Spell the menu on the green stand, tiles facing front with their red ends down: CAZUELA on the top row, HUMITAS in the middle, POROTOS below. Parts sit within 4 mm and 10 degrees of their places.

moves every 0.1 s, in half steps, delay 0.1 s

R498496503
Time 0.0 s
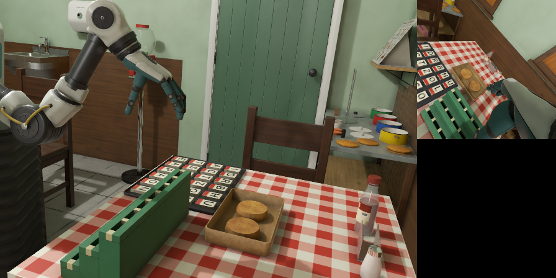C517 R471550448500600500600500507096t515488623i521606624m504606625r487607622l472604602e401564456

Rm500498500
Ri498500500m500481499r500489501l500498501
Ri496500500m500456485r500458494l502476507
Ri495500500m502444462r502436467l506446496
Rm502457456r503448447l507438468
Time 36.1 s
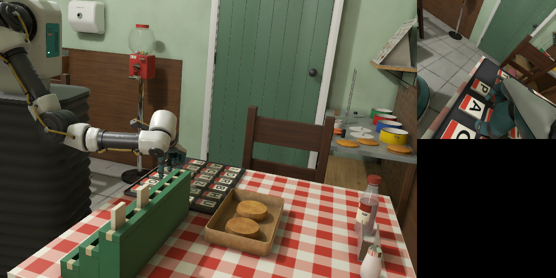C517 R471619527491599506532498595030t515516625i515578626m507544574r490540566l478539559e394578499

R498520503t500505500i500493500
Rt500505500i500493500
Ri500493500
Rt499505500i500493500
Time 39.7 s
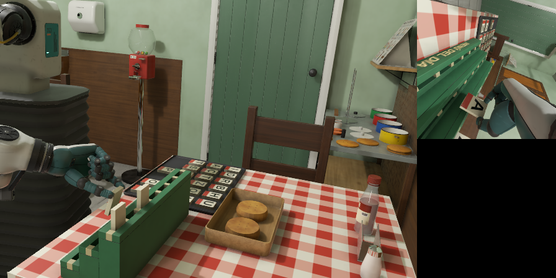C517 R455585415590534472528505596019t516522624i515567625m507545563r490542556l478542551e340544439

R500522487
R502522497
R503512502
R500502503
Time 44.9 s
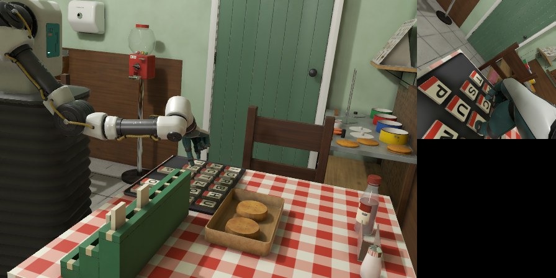C517 R495610542517599500530495595031t516515624i515578626m506544574r490540566l478539559e406570510

R511526561499504517500
R503532535500502510500
R499534517
R498524503
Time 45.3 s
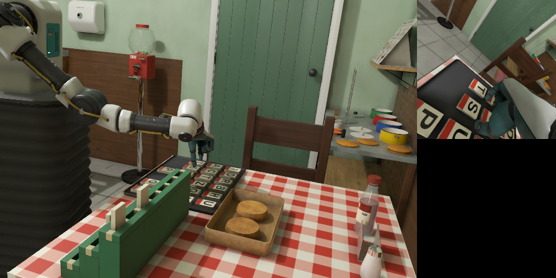C517 R496617550508600500531498595031t516515624i515578626m506544574r490540566l478539559e411565515

hold
hold
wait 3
R500498500
hold
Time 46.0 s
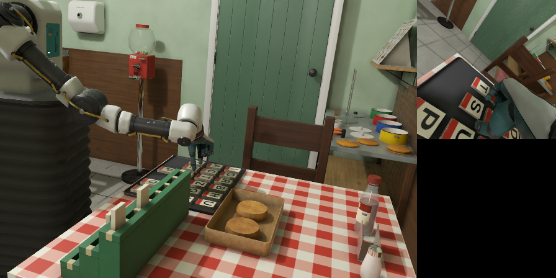C517 R496618550508600500531497595031t516515624i515578626m506544574r490540566l478539559e411565515

hold
hold
R498510503t500505500i500495500
R496522505
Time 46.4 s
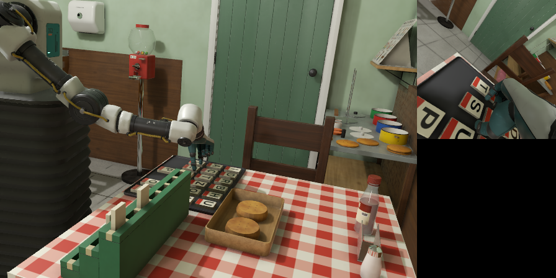C517 R497619550508600500532497595030t516516624i515577626m506544574r490540566l478539559e412565515

R496520505i500494500
Rt500504500i500494500
R498500503498500499500t499504500i499494500
Ri499494500
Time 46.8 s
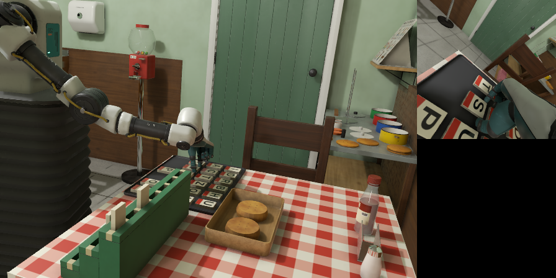C517 R497622550508600500532498595022t516520625i515570626m506544574r490540566l478539559e412564515

Rt500505500i500494500
R497500500t500504499i501495499
Rt501511498i502489497m500500498r500501498l500500499
Rt501518496i502483495m500500497r500500497l501500497
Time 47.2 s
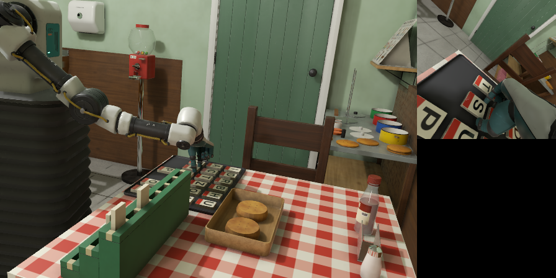C517 R497622550509600499532498595020t515520624i515567626m506544574r490540565l478539559e412564515

Rt501519496i502483495m500500497
R497492500t501520496i502483495m500500497r500500497
R499478502t501519496i503483495m500500497r500500497l501501498
R497466490501500496500m500500497l500500498
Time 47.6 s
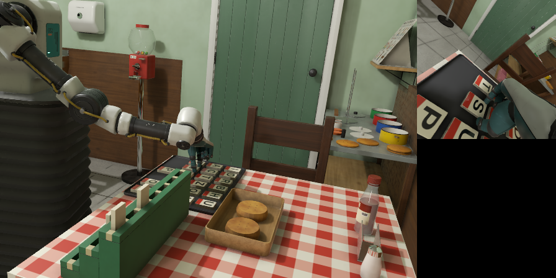C517 R497621550508600499532498595019t515521625i515567625m506544570r490540562l479539556e411565515

R492462471500498490500m500500497r500500497l500500498
R483466444502496484500m500500497l500500498
R473466421503496477500
R466468400505494471500m500500497r500501498l500501498
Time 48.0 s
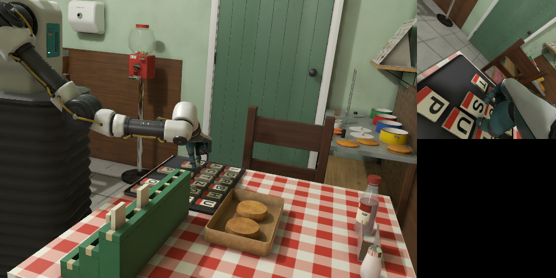C517 R495614541519598501530494595019t515521625i515567626m506544566r490540559l479540553e405571509

R460468395505494468500
R458466391503494467500
R454462393501496466500m500501498r499501499l500501499
R453460395501496466500
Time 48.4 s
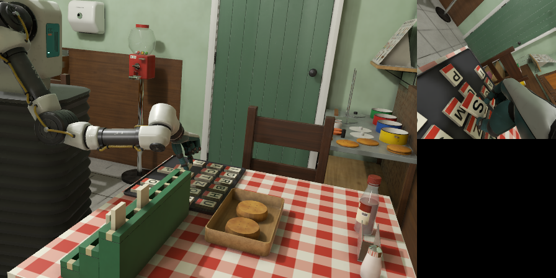C517 R488608520540592504524485596019t515521624i515567626m506544564r490541557l478541552e390579494

R450458395500496467500
R450458395499496469500t502519496r500501499
R449458397497498468500
R450460395497498468500
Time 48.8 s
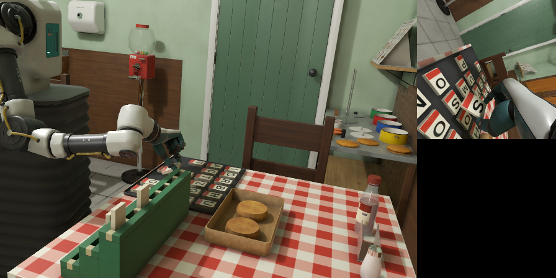C517 R479600500558581505518481597020t515521625i515567626m506545562r490542556l478541551e374579476

R450462395497498468500
R453466395496500469500
R453474390495502471500
R456482387494504472500
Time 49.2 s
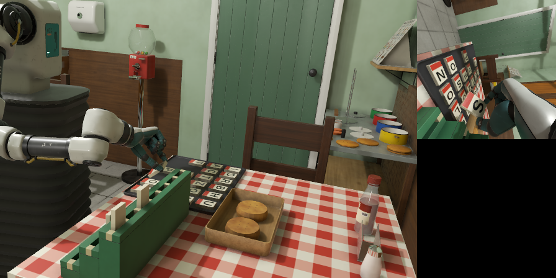C517 R470593479573568504513480597020t515521625i515567626m506545562r490542556l478541551e358571460

R459488387492504474500
R460490385492506474500
R461490384492506474500
R460490385491508475500
